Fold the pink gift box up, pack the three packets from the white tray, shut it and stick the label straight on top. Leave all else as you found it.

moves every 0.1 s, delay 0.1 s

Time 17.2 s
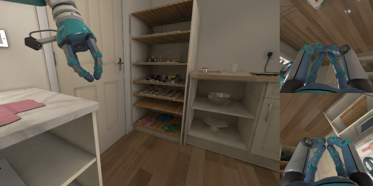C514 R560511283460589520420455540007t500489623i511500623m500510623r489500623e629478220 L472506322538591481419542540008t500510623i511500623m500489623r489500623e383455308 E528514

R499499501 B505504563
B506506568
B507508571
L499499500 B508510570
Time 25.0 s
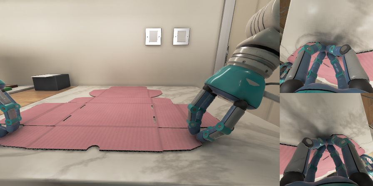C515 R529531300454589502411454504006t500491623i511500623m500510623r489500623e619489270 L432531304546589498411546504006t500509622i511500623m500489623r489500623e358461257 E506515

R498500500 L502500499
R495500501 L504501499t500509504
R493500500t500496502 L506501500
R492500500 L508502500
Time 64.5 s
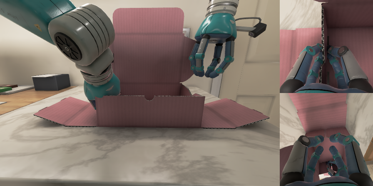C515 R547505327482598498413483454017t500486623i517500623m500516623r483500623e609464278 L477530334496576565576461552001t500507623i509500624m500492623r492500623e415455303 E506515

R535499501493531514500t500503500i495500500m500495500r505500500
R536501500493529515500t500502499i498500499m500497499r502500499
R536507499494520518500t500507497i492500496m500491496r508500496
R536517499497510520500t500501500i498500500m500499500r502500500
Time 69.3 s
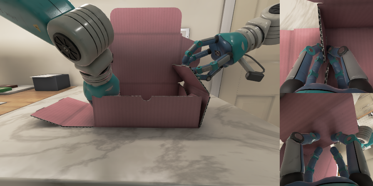C515 R533503328412547503455416470034t500474622i521500623m500522623r479500623e622489268 L477530334496576565576460552001t500507623i509500624m500493623r492500623e415456303 E506515

R502508500514492501500t500498502
R502507500513493501500t500497501i497500499m500496499r503500499
R502505500512494502500t500507498i485500494m500485494r515500494
R502506500511494502500t500515493i476500487m500476487r524500487
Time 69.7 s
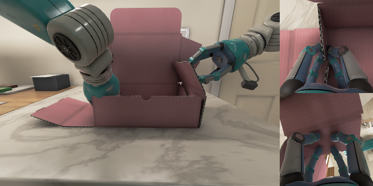C515 R534506328411545503460424449031t500475622i520500622m500520623r480500622e622494267 L477530334496576565576460552001t500507623i509500624m500493623r492500623e415456303 E506515

R501505500511494501500t500515493i479500487m500479487r521500487
R502504500512495501500t500497503i513500505m500513505r487500505
R503504500511495502500t500491507
R504508499506497504500
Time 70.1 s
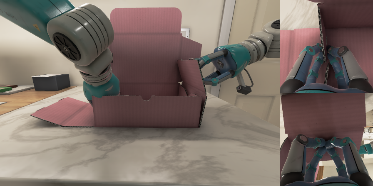C515 R535509328410543503466434433013t500484619i511500619m500511619r489500619e622497265 L477530334496576565576460552001t500507623i509500624m500493623r492500623e415456303 E506515

R505511499502499505500t500494503i507500503m500509504r493500503
R501511500500500505500m500505502
R497507500
R495506500500500502500t500500499
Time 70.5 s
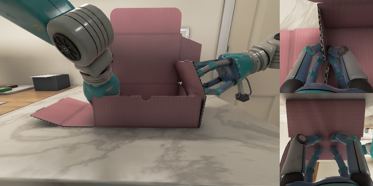C515 R537513328407536503472434430032t500477624i521500623m500523623r479500623e621503264 L477530334496576565576460552001t500507623i509500624m500493623r492500623e415456303 E506515

R495506500500500502500t500501499
R497506500499500500500
R496508500499500496500m500499500
R495509500500500492500m500498500
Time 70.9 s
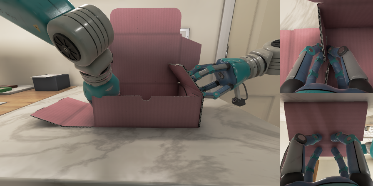C515 R536514328406535503473434430033t500478623i521500623m500524624r477500623e621503264 L477530334496576565576460552001t500507623i509500624m500493623r492500623e415456303 E506515

R495510500499500489500i502500501
R495511500499500489500m500496499r503500499
R495512500499500491500i503500502 Li485501491m501514491r514501492
R496514500499501494500i504500502m500494498r505500499
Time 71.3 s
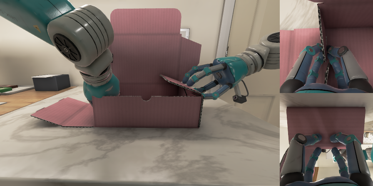C515 R535516328412547503465438429035t500478623i519500621m500526625r475500624e621499266 L477530334496576565576460552001t500507623i509500624m500493623r492500623e415456303 E506515

R496515500499501496500i506500503m500493498r506500499
Ri507500504m500491497r508500498
Ri508500505m500490497
R497510500i509500505m500489496r510500497
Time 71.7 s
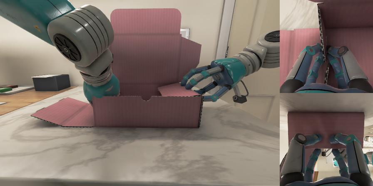C515 R535517328413549503463440430036t500478623i517500620m500527625r473500624e621498266 L477530334496576565576460552001t500507623i509500624m500493623r492500623e415456303 E506515

Ri511500506m500488496r511500497
Rm500487496r512500497
R497513500i513500507m500486495r513500496
R497515500 Li485501491m501514492r514501492
R497517499i514500507m500484494r514500495 Li485501491m501514492r514501492
R496519499i516500508r515500495 Li485501491m501514492r514501492
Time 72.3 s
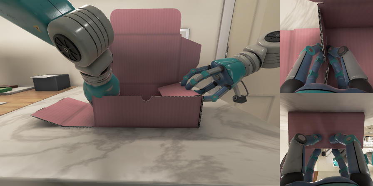C515 R535517328413549504463440429036t500478623i518500620m500527625r474500625e621498266 L477530334496576565576460552001t500507623i509500624m500493623r492500623e415456303 E506515

R496519499i517500508m500483493r516500494 Li485501491m501514492r514501492
R496519499498500496500i518500508m500482492r517500493 Li485501491m501514492r514501492
R495516499498500490500i519500508m500481492 Li485501491m501514492r514501492
R493514499497501484500i520500508m500480491r518500492 Li485501491m501514492r514501492
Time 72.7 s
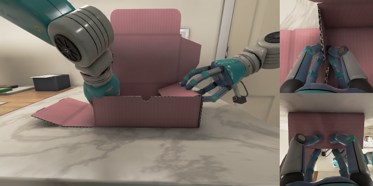C515 R535518328414551503462441429036t500478623i518500621m500527624r474500625e620496268 L477530334496576565576460552001t500507623i509500624m500493623r492500623e415456303 E506515

R492514499497501481500i520500507m500479491r519500492 Li485501491m501514492r514501492
R492514498497500480500i519500506m500479491r519500492 Li485501491m501514492r514501492
R493515498497500479500i512500503m500479492r519500493 Li485501491m501514492r514501492
R495515498498500481500i494500498 Li485501491m501514492r514501492
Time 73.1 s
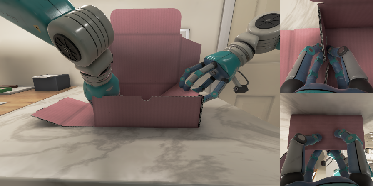C515 R534518328430571503447451430031t500477623i536500628m500522622r478500622e617485273 L477530334496576565576460552001t500507623i509500624m500493623r492500623e415456303 E506515

R497514499498500488500i486500496 Li485501491m501514492r514501492
Rt500502501i486500496m500485495 Li485501491m501514492r514501492
R499505500499500499500t500503501i492500497m500490496r509500497 Li485501491m501514492r514501492
Rt500504500i491500496m500491496r507500497 Li485501491m501514492r514501492
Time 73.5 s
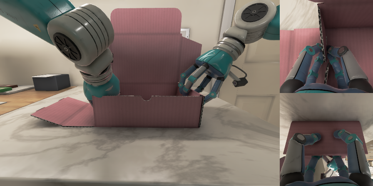C515 R533520328441581503441459431026t500476623i529500626m500515621r485500621e615482275 L477530334496576565576460552001t500507623i509500624m500493623r492500623e415456303 E506515

Ri490500496m500492497r506500498 Li485501491m501514492r514501492
R499506500499500499500t500507498i486500495r507500498 Li485501491m501514492r514501492
R499507500499500495500t500514494i476500490m500486493r514500493 Li485501491m501514492r514501492
R499507500499500490500t500521489i467500483m500476485r524500485 Li485501491m501514492r514501491
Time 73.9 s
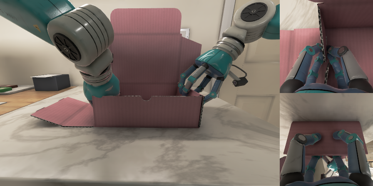C515 R533520328443582503439460431024t500477624i526500624m500515621r484500622e614481276 L477530334496576565576460552001t500507623i509500624m500493623r492500623e415456303 E506515

R499507499499500488500t500522487i465500480m500472481r527500481 Li485501491m501514492r514501491
R500508499499500488500t500520489i467500481 Li485501491m501514492r514501492
R501509500499500487500 Li485501491m501514492r514501492
R501510500499500487500i470501482m499475483 Li485501491m501514492r514501492
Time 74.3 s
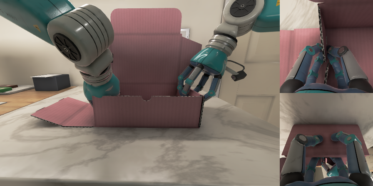C515 R533521328459591502433472431018t500482621i521500623m500514620r486500620e608475280 L477530334496576565576460552001t500507623i509500624m500493623r492500623e415456303 E506515

R501510499499500486500i471501482m499475483r525501483 Li485501491m501514492r514501492
R501510500498501484500t500518490i469500480m500477485r523500486 Li485501492m501514493r514501492
R501510500498501483500 Li485501492m501514493r514501492
R501510500499501484500 Li485501492m501514492r514501492
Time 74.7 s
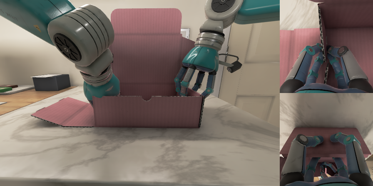C515 R533521328480598501429486431015t500483621i519500623m500512619r488500619e600470284 L477530334496576565576460552001t500507623i509500624m500493623r492500623e415456303 E506515

R500509500499500486500i475500483m500480487 Li485501491m502514492r514501492
R500509500499500488500m500480488r519500488 Li485501491m502514492r514501492
R501509500500501493500m500481488 Li485501491m502514492r514501492
Li485501492m502514492r514501492
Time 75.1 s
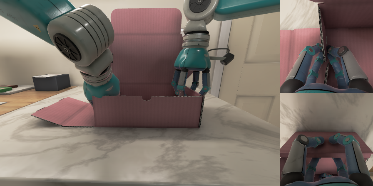C515 R533522328498600500428499431011t500485620i516500621m500510618r491500618e593467287 L477530334496576565576460552001t500507623i509500624m500493623r492500623e415456303 E506515

Li485501492m502514492r514501492
Li485501492m502514492r514501492
R502509500499500499500t500516490i473500482m500480487r520500487 Li485501491m502514492r514501492
R502510500499500496500t500517490i473500481m500479486r521500486 Li485502491m502514492r514501492
R502512500499501494500 Li485502491m502514492r514501492
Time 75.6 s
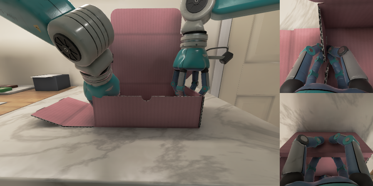C515 R533522328499600501427500431011t500485620i516500621m500510618r491500618e593467287 L477530334496576565576460552001t500507623i509500624m500493623r492500623e415456303 E506515

R502513500499501493500 Li485502491m502514492r514501492
R502515500499500492500 Li485502491m502514492r514501492
R502517500499500491500 Li485502492m502514492r514502492
R502518500498501492500 Li485502492m502514492r514502492
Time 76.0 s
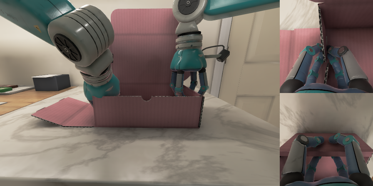C515 R533522328510600501428508431012t500484621i516500621m500509617r491500617e587465289 L477530334496576565576460552001t500507623i509500624m500493623r492500623e415456303 E506515

R502517500498501495500 Li485502491m502514492r514502492
Li485502491m502514492r514502492
Li485502491m502514492r514502492
Li485502491m502514492r514502492
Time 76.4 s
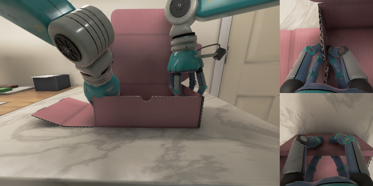C515 R533523328515599501428511432011t500484621i516500621m500509617r491500617e585465289 L477530334496576565576460552001t500507623i509500624m500493623r492500623e415456303 E506515

R503515500499500500500t500514492i478500487m500484490r516500490 Li485502491m502514492r514502492
R504509500499500505500t500505497i492500496m500494497r506500497 Li485502491m502514492r514502492
R504503500498500509500t500499500i501500500m500501500r499500500 Li485502491m502514492r514502492
R504500500499500509500t500498500i502500500m500502500r498500500 Li485502491m502514492r514502492
R503498500500500508500t500497500i503500500m500503500r497500500 Li485502491m502514492r514502492
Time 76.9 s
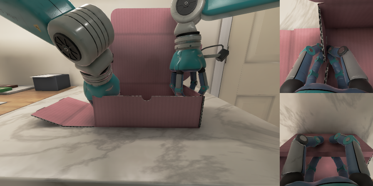C515 R533522328505600500427504431014t500483620i517500621m500510618r490500618e590466287 L477530334496576565576460552001t500507623i509500624m500493623r492500623e415455303 E506515

R502496500500501507500t500496500i504500500m500504500r496500500 Li485502491m502514492r514502492
R501495500500501508500t500493501i507500501m500511503r489500503 Li485502491m502514492r514502492
R501493500500500511500t500493502i506500501m500514504r486500504 Li485502492m502514492r514502492
R502491500500500515500t500496502i505500502m500515505r485500505 Li485502492m502514492r514502492
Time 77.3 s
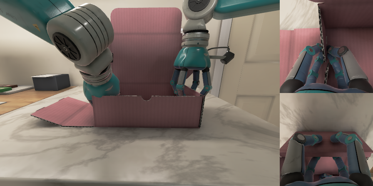C515 R533521328493600501428495431028t500477621i522500621m500518620r482500619e596468285 L477530334496576565576460552001t500507623i509500624m500493623r492500623e415455303 E506515

R502491500500501517500m500512504r487500504 Li485502492m502514492r514502492
R502491500500501518500t500499501m500508503r491500503 Li485502491m502514492r514502492
R502492500500500518500m500504501 Li485502491m502514492r514502492
R502492500500500517500m500499500r501500500 Li485502491m502514492r514502492
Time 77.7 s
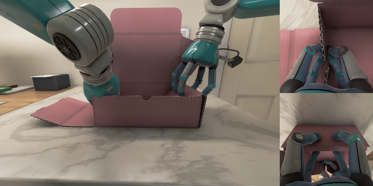C515 R533517328468595501431477432046t500473623i527500623m500533625r467500624e607473281 L477530334496576565576460552001t500507623i509500624m500493623r492500623e415456303 E506515

R502493500500500517500m500497499r505500499 Li485502491m502514492r514502492
R502494500501500517500m500495499r506500499 Li485502491m502514492r514502492
R502495500501500518500m500495499r505500499 Li485502491m502514492r514502492
R502495500500500518500 Li485502491m502514492r514502492
